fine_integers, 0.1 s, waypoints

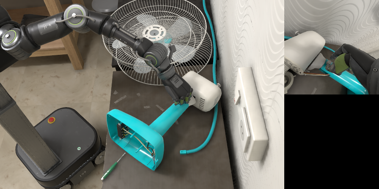R 393 -665 108, 1 6 -100, 4 -100 -6, 15, tips 16 29 113, 18 69 113, 7 50 66, -12 47 60, -26 44 55. Camera -128 -1172 1102, 34 51 -79, 72 -69 -13
39341,-66531,10805,-30811,-611,-205,1469,1595,2888,11272,1830,6938,11310,676,5017,6649,-1164,4654,6027,-2587,4370,5462

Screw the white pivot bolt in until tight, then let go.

39550,-66451,10798,-29853,-7605,2124,1417,1596,2992,11281,1825,6964,11319,676,5017,7049,-1165,4667,6340,-2585,4380,5792
